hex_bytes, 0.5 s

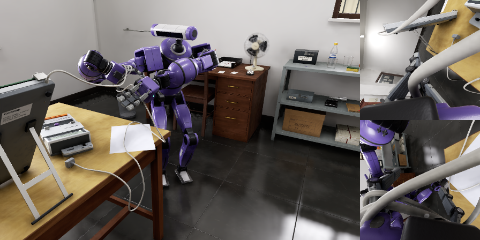R -222 376 1299, 69 60 40, -53 80 -28, 107. L -220 369 1012, -56 19 -81, -37 81 45, 0. Camera 1376, 0 40 92, 100 -1 0

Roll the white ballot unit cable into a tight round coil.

6AFC9969048A8D59102729BD7F46898BE63C9E6FFF
